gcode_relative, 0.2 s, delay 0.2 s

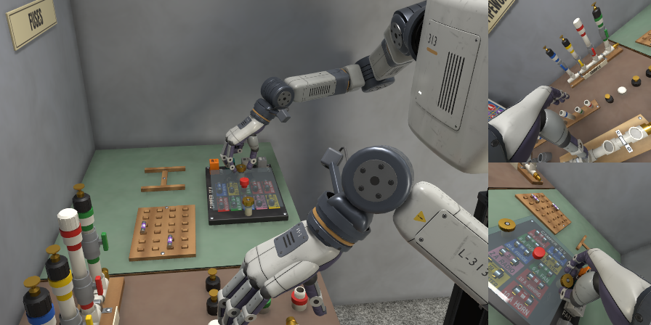R 439 -379 60, 0 0 -100, 99 17 0, 30, tips 17 25 124, 23 70 125, 6 70 125, -10 40 66, -21 39 60. L 471 297 204, 0 1 -100, -100 0 0, 96, tips 15 12 123, 21 -106 124, 4 -106 125, -13 -107 122, -28 -104 102. Base. Camera 557 706 629, -10 -88 -46, -99 12 0

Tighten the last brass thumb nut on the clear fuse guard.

T1 G91 G1 X0.3 Y0.1 Z-0.3 A-0.4 B0.0 C0.0 S20.7
T1 M100 (thumb) -0.4 5.5 0.0
T1 M100 (index) 0.3 -4.7 -0.1
T1 M100 (middle) 0.1 -4.3 0.1
